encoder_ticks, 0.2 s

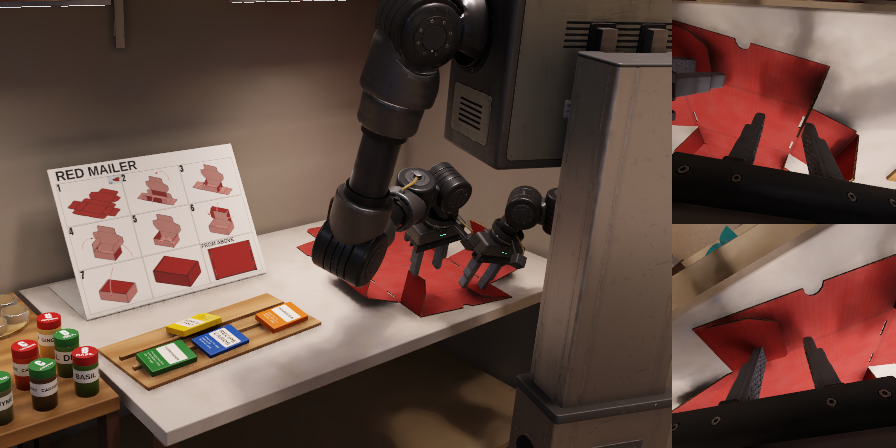R joints 1 5 -22 94 -34 -66 49, 430 -78 29, 32 28 -91, -19 96 23, 45. L joints 10 11 -47 107 -29 -89 89, 397 55 92, 37 -4 -93, -19 97 -12, 45. Torso joints 926. Base. Camera -1029 740 741, 89 -30 -34, -31 -95 5
2062,2111,1800,3121,1660,1299,2602,45,2156,2177,1515,3268,1723,1039,3062,45,926,0,0,2048

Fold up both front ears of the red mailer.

2066,2106,1808,3093,1650,1314,2601,46,2204,2195,1434,3199,1749,1149,3137,46,924,0,0,2048
